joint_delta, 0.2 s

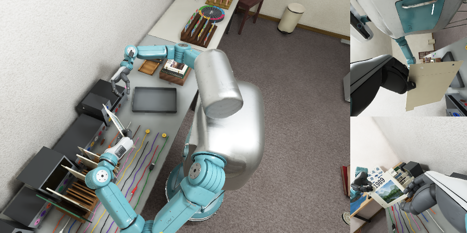R joints 72 46 -60 82 131 -65 17, 497 -120 319, -58 73 -37, 81 55 -18, 22, tips 15 28 124, 24 66 125, 6 66 125. L joints 39 45 -22 113 124 -68 -107, 417 105 331, 43 -77 -48, 71 62 -35, 0, tips 15 -39 124, 23 -53 125, 6 -54 125. Torso joints 327. Base. Camera 150 475 1110, 8 -55 -83, -98 -22 5

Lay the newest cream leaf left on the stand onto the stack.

Rt500500500i500500500m500500500 L490441468504488491458499t502484494i499507497m500508496 B500500500
